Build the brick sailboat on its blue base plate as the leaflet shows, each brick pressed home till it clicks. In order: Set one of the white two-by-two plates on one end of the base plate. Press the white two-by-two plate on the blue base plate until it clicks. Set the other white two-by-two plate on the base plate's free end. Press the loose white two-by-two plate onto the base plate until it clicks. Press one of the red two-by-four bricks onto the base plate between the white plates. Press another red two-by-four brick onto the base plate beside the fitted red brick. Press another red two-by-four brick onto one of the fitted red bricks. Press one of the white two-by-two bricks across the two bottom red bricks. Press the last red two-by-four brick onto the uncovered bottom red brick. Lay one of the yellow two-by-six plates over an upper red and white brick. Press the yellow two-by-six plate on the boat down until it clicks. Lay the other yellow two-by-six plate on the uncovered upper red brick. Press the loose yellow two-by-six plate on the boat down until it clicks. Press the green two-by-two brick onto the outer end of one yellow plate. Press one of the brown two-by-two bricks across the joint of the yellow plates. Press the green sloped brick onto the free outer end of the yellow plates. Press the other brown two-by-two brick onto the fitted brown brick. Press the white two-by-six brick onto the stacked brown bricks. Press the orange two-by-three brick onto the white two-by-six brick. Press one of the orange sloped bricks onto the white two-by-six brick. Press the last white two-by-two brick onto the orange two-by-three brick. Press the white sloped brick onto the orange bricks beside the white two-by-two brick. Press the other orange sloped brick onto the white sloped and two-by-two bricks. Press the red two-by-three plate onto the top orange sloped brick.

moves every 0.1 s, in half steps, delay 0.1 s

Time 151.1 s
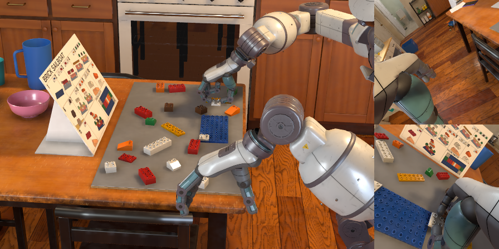C526 R529723739500600501401499512013t524534634i526580636m509555580e626671828 L516681521499600500600500493119t521513652i530370654m506370654e633691495

R515540492
R501532499
R500516500
R500504500
hold
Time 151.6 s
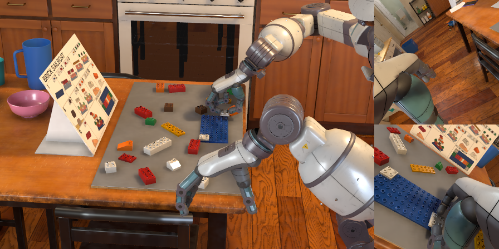C526 R535730736500600501400500509013t524534634i526580636m509556579e628672828 L516681522500600500600500493119t521513652i530370654m506370654e633691495

hold
hold
R499506501489502501500
R496512504480502501500
R497514506483502501500
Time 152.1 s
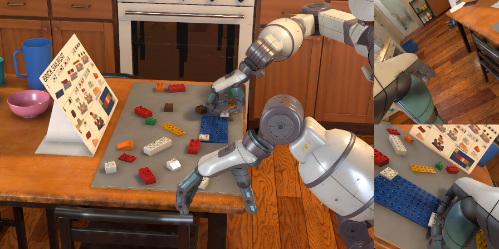C526 R535731736500600496401500510013t524534634i526580636m509556579e630672829 L516681521500600500600500493119t521513652i530370654m506370654e633691495

R497510503
R499510499
R499508499
R500508500
R501506501
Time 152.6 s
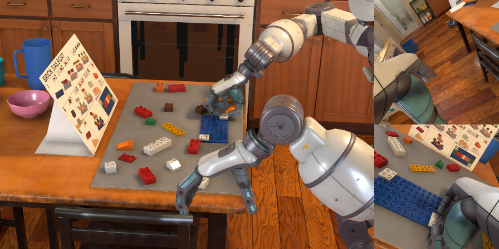C526 R534734736500600491401500510013t524534634i526580636m509556579e633672829 L516681521500600500600500493119t521513652i530370654m506370654e633691495

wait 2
Rt501506499i501494498
Rt500502499i500498499
R500502500t500499500i500501500
hold
R500500500t500498500i500501500
R500498500t500498500i500502500
R499490499506498500500t500496500i499504500
R494482500508498500500t500494501i499507500m500499504
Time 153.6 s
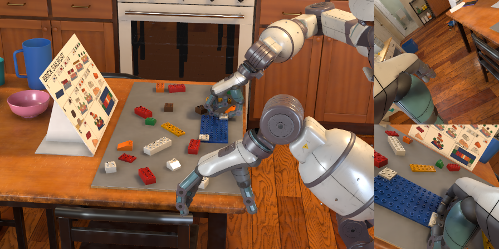C526 R534734736499600491401500510016t524533633i526582635m509556579e633672829 L516681522500600500600500493119t521513652i530370654m506370654e633691495

R476484500510496498500t500496500m500498508
R459492501510498498500m500498509
R462502501507498498500m500499509
R477506501m500500506
R494512500503500500500m500500504
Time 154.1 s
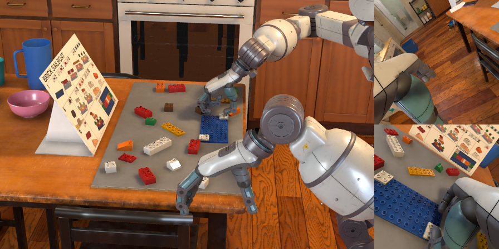C526 R528732736501600498400501508023t524528633i525589635m509554588e625674827 L516681521500600500600500493119t521513652i530370654m506370654e633691495

R503516500501500501500
R504524498m500500501e500498500
R503530500e503504500
R503526500t501498503e501506499
hold
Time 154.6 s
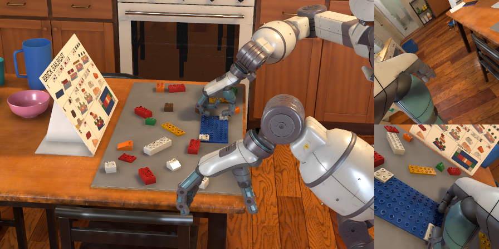C526 R528734736501600499400501508021t523530630i525589635m508554592e625674827 L517681521499600500600501493119t521513652i530370654m506370654e633691495

Rt502496505
Rt502495506
R499522501
R497510503t503494506
R496498504t503494506
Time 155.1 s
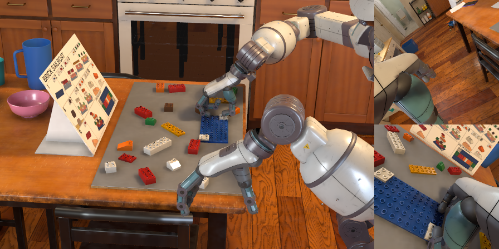C526 R528734736501600499400501508020t523530630i525589635m508554592e624675827 L517681521499600500600501493119t521513652i530370654m506370654e633691495

R497484503t503493506
R498474496
R488468465500502503500t500498501
R477470433501504501500t499503497
R465480407500504500500e391522451
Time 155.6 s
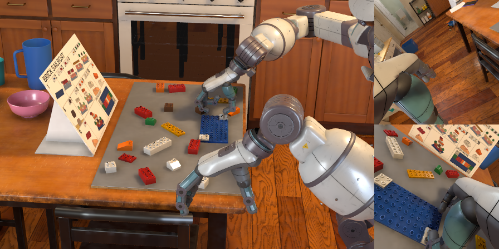C526 R527729734501600499400501509027t526523637i525589635m508554592e622674826 L517681522499600500600500493119t521513652i530370654m506370654e633691495

R459488396500506500500t499504497e381524438
R460492392501506501500e379528429
R463494392501506501500e381528417
R462494393501506501500e389522417
R460492392500504500500
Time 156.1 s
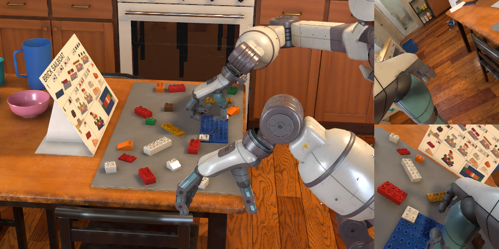C526 R517725709500600499401500514023t524528633i525589635m508554592e593681810 L516681522500600499600500493119t521513652i530370654m506370654e633691495

R463500397500504500500
R467508408501504501500
R477518436501504501500e450514442
R487524467
R497518492
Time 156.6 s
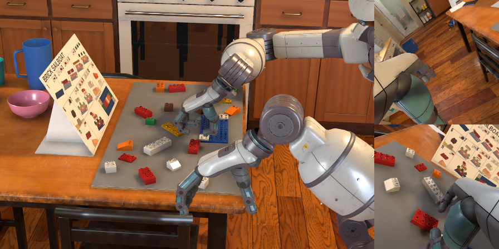C526 R508726684501600500402500518023t524528633i525589635m508554592e571686789 L516681521500600499600500493119t521513652i530370654m506370654e633691495

R500508500
hold
hold
R498506496
R495512493
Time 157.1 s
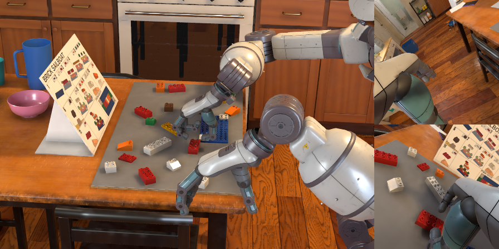C526 R508729683500600500402500518023t524528633i525589635m508554592e571687788 L516681521500600500600500493119t521513652i530370654m506370654e633691495

R495522493
R497528495
R500528497
R500518500
R500508500
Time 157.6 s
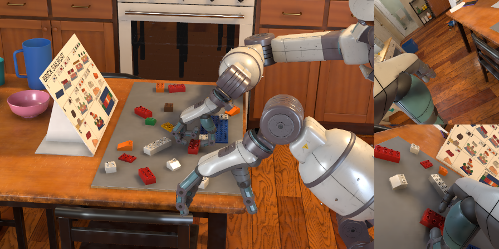C526 R507734682500600500402500518023t524528633i525589635m508554592e571690786 L516681521500600500600500493119t521513652i530370654m506370654e633691495

hold
hold
hold
Rt500502500i501496500
Rt500504500i501495500
hold
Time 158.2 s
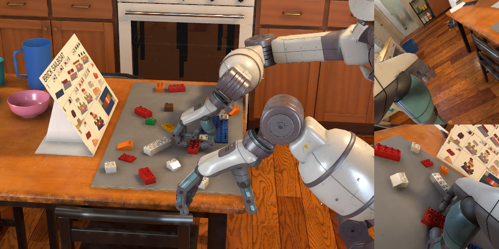C526 R507735682500600500402500518021t524529633i525587635m508554592e571691786 L516681521500600500600500493119t521513652i530370654m506370654e633691495

Rt499503500i500495500
Rt499502500i500495500
Rt500502500i501495500
Rt500500499i500499499
Rt501504498i501495498m500500498
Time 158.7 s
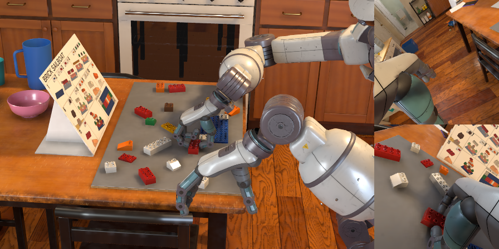C526 R507735682500600500402500518015t524532634i526581636m509554592e571691786 L516681521500600500600500493119t521513652i530370654m506370654e633691495

Rt501509497i501491496m500499496
Rt501510497i502490496
R500494500t501511497i502488496m500500496
R500482500m500500496
R503462505t501511496i502488495m500500496e496476507
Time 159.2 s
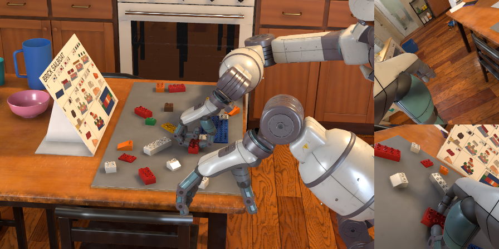C526 R507734682500600500402500518013t524534633i526580635m509554588e571691786 L516681521500600500600500493119t521513652i530370654m506370654e633691495

R508442512m500500496e498464514
R519440533500498500500
R536462559500494500500m500500496
R550484579499492499500
R556498588499490499500e587482586
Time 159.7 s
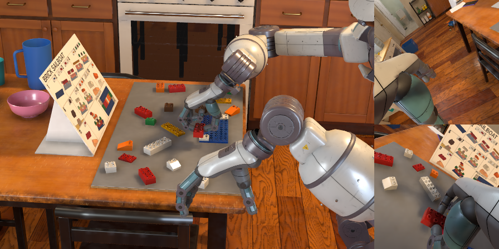C526 R512723690500600500401500515012t524534633i526580636m509554582e575684793 L516681521499600500600500493119t521513652i530370654m506370654e633691495

R553504585499490499500m500501498e592478583
R548514575500490497500
R536522556
R518528527m500502499
R503524508500500500500
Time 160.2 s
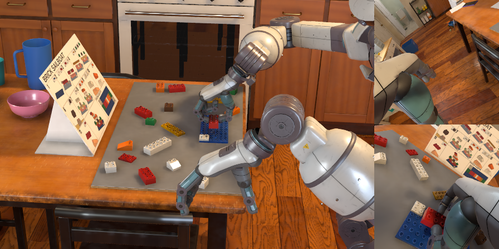C526 R524726709501600500400501508013t524534633i526580636m509555579e596681812 L517681522499600500600501493119t521513652i530370654m506370654e633691495

R499516499
R499506499
hold
hold
hold
R500508500501500501500
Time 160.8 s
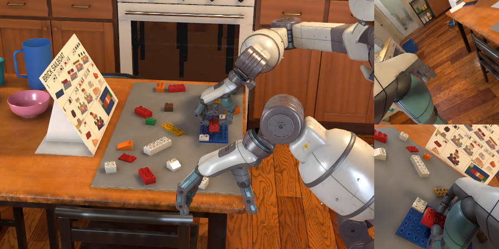C526 R524729709501600500400501508014t524534633i526580636m509556579e598682813 L516681522500600500600500493119t521513652i530370654m506370654e633691495

R501514501502502504500
R503516500502502504500
R501512501
R500510500
R500508500
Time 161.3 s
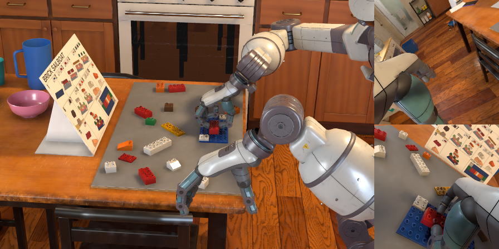C526 R524731709498600501400498509014t524534633i526580636m509556579e598684813 L516681522500600500600500493119t521513652i530370654m506370654e633691495

R501506499
R500504500
hold
hold
R500510500t501513495i502485493
R500516500t501514495
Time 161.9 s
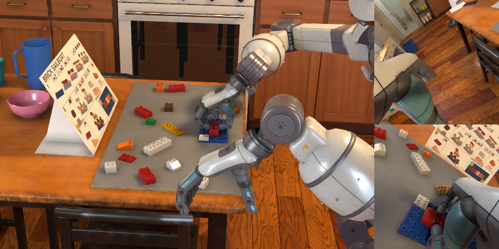C526 R524732709498600501400498509014t525534633i526580636m509556579e598685813 L517681521500600500600500493119t521513652i530370654m506370654e633691495

R500520500i503484493
R500526500e501506499
R500530500t501514495i503484493e501502501
R500528500e501506499
R500528500
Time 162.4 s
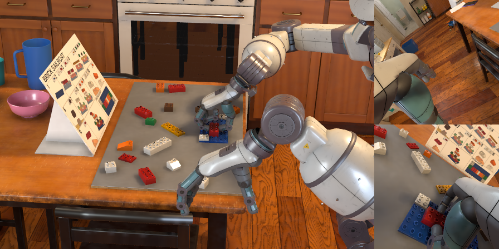C526 R524734709498600500400498509014t524534632i526581635m509556579e599685813 L517681521499600500600501493119t521513652i530370654m506370654e633691495

hold
hold
R499518501t501510497i502488496
R499512501t500504499i500495499
R499508501t500499500i500500501
R499504501i500501500
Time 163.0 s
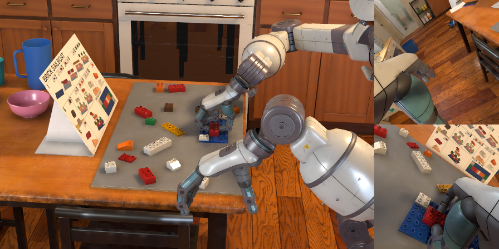C526 R524734709498600500400498509014t524534632i526581635m509556579e599685813 L517681521499600500600501493119t521513652i530370654m506370654e633691495

R499502501t500498500i500501500
R500498500i500501500
R500486500t500496501i500503500
R496472502t500493502i499507500m500499504
R481454512500494500500t500494501i499507500m500498509
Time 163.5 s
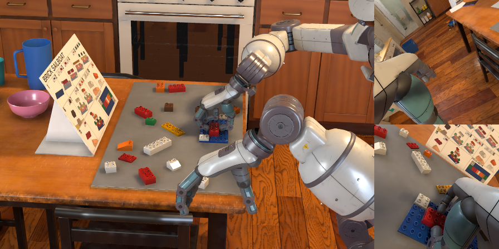C526 R524733709498600501400498509019t524531633i526584635m509556579e598685813 L516681521500600500600500493119t521513652i530370654m506370654e633691495

R460448523500484500500t500498500i499504500m500498509
R433462539500476500500m500499509e515466516
R414484551500470500500m500500506e518470516
R405496557499466499500t500501500e515478513
R404498559499464499500e507486507
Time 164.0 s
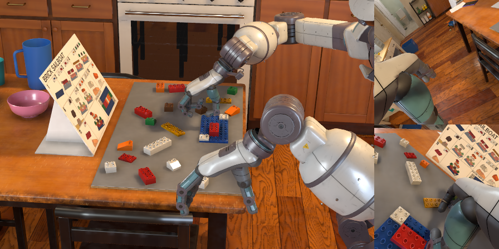C526 R509724717499600501400499490024t524527633i525589635m509554591e600678815 L516681521499600500600500493119t521513652i530370654m506370654e633691495

R403500558500466500500m500500501e497492500
R403498558499466501500e487494494
R403500558499466501500e478496488
R403500558499466501500
R403500558500466500500
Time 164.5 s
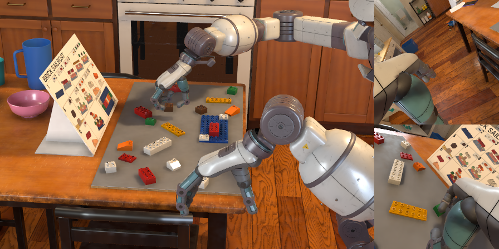C526 R485724732500600500408500460023t524528633i525589635m509554592e598675815 L516681521500600500600500493119t521513652i530370654m506370654e633691495

R404502556500466500500
R409506553501468501500
R419514548501472501500
R447522533501480501500e461508468
R471526517501490501500e481504483
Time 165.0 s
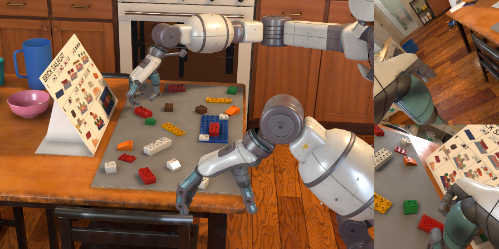C526 R462725745501600500423501436023t524528633i525589635m509554593e586677805 L516681521500600499600500493119t521513652i530370654m506370654e633691495

R492518506
hold
hold
hold
R504504496
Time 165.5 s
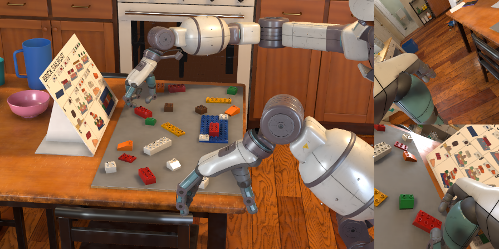C526 R460728746500600500425501434023t524528633i525589635m509554593e583678803 L516681521500600500600500493119t521513652i530370654m506370654e633691495

R508510491499498501500
R511524491
R508532494
R504530496
R501520499
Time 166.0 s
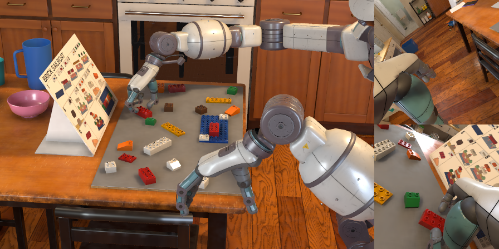C526 R462733744500600500425500434023t524528633i525589635m509554593e585680804 L516681521500600500600500493119t521513652i530370654m506370654e633691495

R500508500
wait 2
Rt500503500i500497500
Rt500505500i500495500
hold
Ri500495500
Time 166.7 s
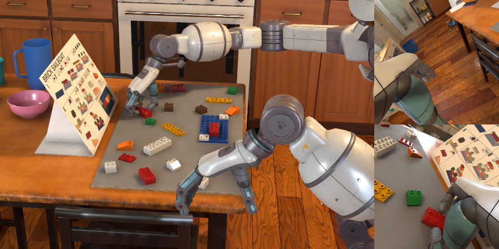C526 R462735744500600500425500434020t524530633i525587635m509554593e585681804 L516681521500600500600500493119t521513652i530370654m506370654e633691495

Ri500495500
Rt500501500
Rt500498500i500499500
Rt501502498i501497498m500500499
Rt501507497i501493497m500500496
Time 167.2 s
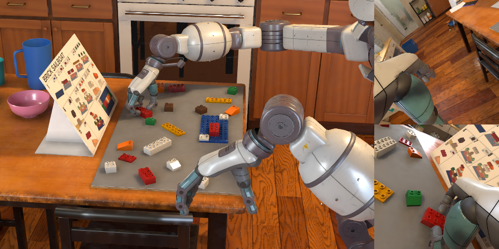C526 R462735744500600500425500434015t524532634i526582635m509554593e585681804 L516681521500600500600500493119t521513652i530370654m506370654e633691495

Rt501511496i502490496
R500492500m500500496
R500478500t501511497i502489496m500500496
R511456497500504500500m500500496
R531434490500510500500i502488496m500500496
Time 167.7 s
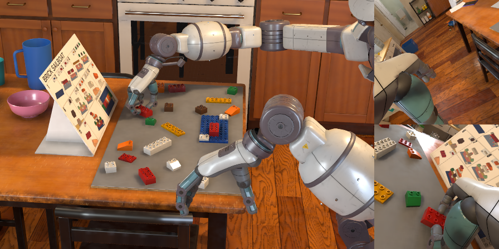C526 R462733744500600500425500434013t524534632i526581635m509554587e585681804 L516681522500600500600500493119t521513652i530370654m506370654e633691495

R559436483500520500500m500500496e542464540
R586462473500530500500e562470550
R606488469500538500500m500500496e574482553
R611498466499540499500e573490547
R611498466499540499500e563490538
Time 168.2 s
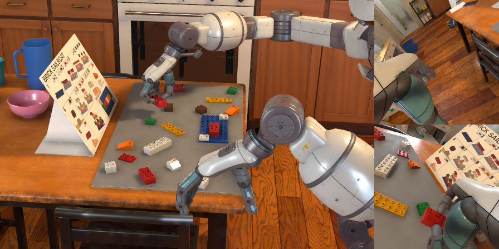C526 R478722739499600501413499451013t524534633i527580635m509554582e597674814 L517681521499600500600501493119t521513652i530370654m506370654e633691495

R610496464499540499500m500502498e555492531
R611498466499540499500e545492524
R611498466500540497500
R610500467500540497500
R606498466500538497500
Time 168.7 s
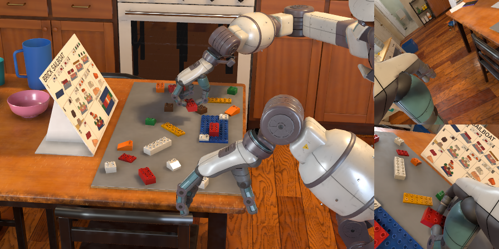C526 R507721731499600500401499485013t524534633i527580636m509556578e611672822 L517681522500600500600500493119t521513652i530370654m506370654e633691495

R586510473500532497500
R553526483500520497500
R522532493e500504500
R504524498e499502499
R499510501
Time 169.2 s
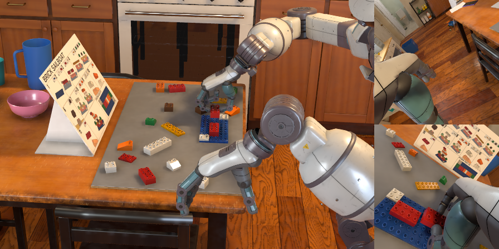C526 R526725725499600500400499507014t524534633i527580636m509556578e614675823 L516681521500600500600500493119t521513652i530370654m506370654e633691495

hold
R500500500
hold
hold
R499504499501504501500
R499508499503508503500
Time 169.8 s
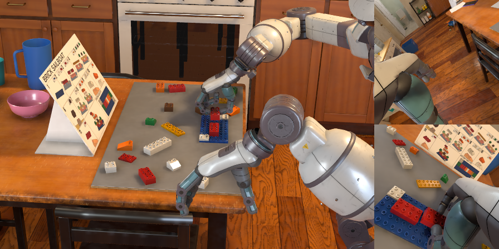C526 R526726726500600500400500507014t524534633i527580636m509556578e613675823 L516681521500600500600500493119t521513652i530370654m506370654e633691495

R500518500
R500524500
R500524500
R500518497
R500512497
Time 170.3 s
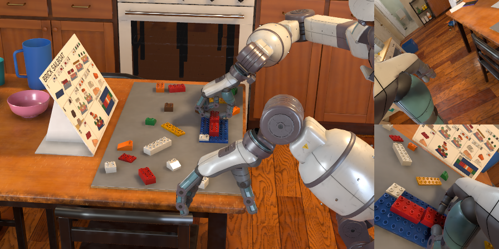C526 R525730726499600502401498511014t524534633i527580636m509556578e612677822 L516681522500600500600500493119t521513652i530370654m506370654e633691495

R500508497
R501506499
hold
R500502500
R500502500
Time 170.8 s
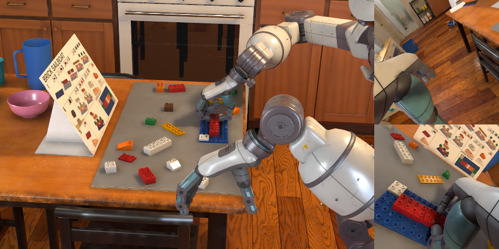C526 R525732725498600502401498511013t524534633i527580635m509556578e612678821 L516681521500600500600500493119t521513652i530370654m506370654e633691495

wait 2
R500508500t502513496i502486493
R500514500t502513495i502485492
R500520500i502485493
R500526500
R500528500t502514495
R500528500
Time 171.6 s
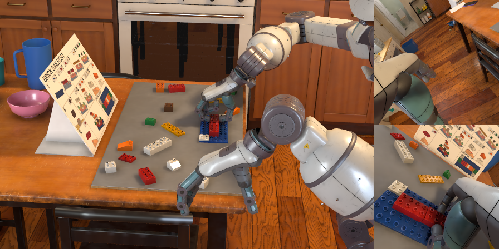C526 R525733725498600501401498511014t524534632i526581635m509556578e612679821 L517681521499600500600501493119t521513652i530370654m506370654e633691495

hold
hold
hold
R500518500t501510497i502488496
R499512501t500503499i500496499
R499506501t500499500i500500501
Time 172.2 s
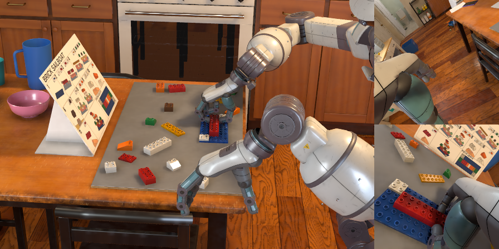C526 R525734725498600501401498511014t524534632i526581635m509556578e613679821 L517681521499600500600501493119t521513652i530370654m506370654e633691495

R500502500i500501500e497492500
R499500501t500498500i500501500
R499496501i500501499
R500484500t500496501i500503500
R498468496t500494502i499506500m500499504
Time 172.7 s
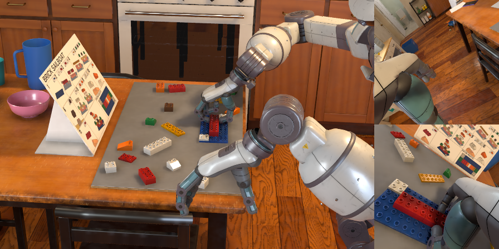C526 R525734725499600502401498511017t524532632i526583635m509556578e612678821 L516681521500600500600500493119t521513652i530370654m506370654e633691495

R485454478500496500500t500495500m500498509
R469448456500492500500t500498500m500498509
R451464432500488500500m500499509
R440486414500486500500m500500506e408508447
R435498404500484500500
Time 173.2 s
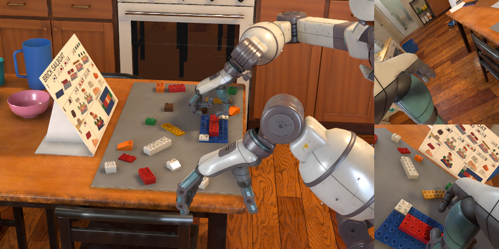C526 R518724715498600501400498504023t524527633i525589635m509554589e603678817 L517681522500600499600500493119t521513652i530370654m506370654e633691495

R435498404500484500500m500501502
R437500406500484500500
R436500407500484500500m500500501e420510428
R434500406499484501500e425504428
R435498404497484500500e429502426
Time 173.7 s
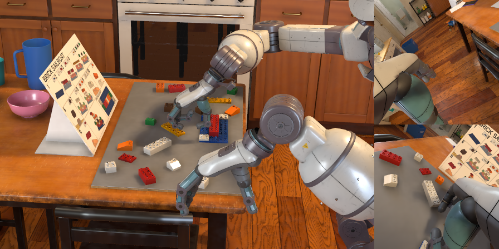C526 R502724690500600502400500490023t524528633i525589635m509554592e579681799 L516681522500600499600500493119t521513652i530370654m506370654e633691495

R437500406497484500500e435504423
R434500406499484501500e438504420
R434500406499484501500e442502418
R434500406499484501500e446502417
R436500407499484501500e450500415
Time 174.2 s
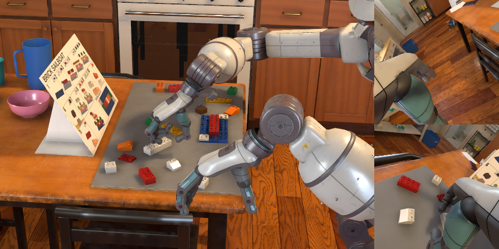C526 R485723665501600501403501476023t524528633i525589635m509554593e562681778 L516681522500600499600500493119t521513652i530370654m506370654e633691495

R436500407499484501500e454498416
R439506410499486501500e459500414
R443512419499486501500e466504418
R460522445499490501500e482510446
R479526473
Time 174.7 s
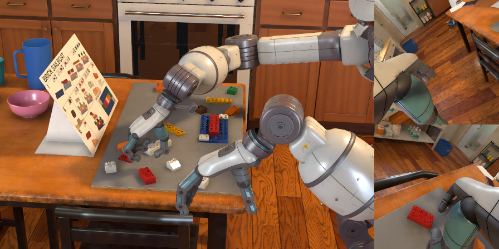C526 R470725643501600501407502463023t524528633i525589635m509554593e550680755 L516681521500600499600500493119t521513652i530370654m506370654e633691495

R493520493
R499508501
hold
hold
R504506496499498501500
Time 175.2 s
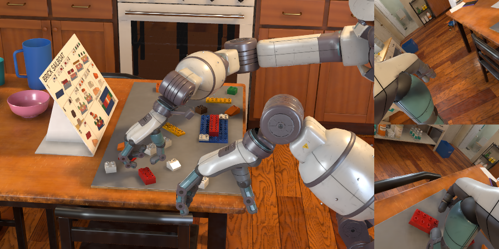C526 R469728641501600500407501462023t524528633i525589635m509554593e549682751 L516681522500600500600500493119t521513652i530370654m506370654e633691495

R508512491
R509524490
R508532491
R504532496
R501520499
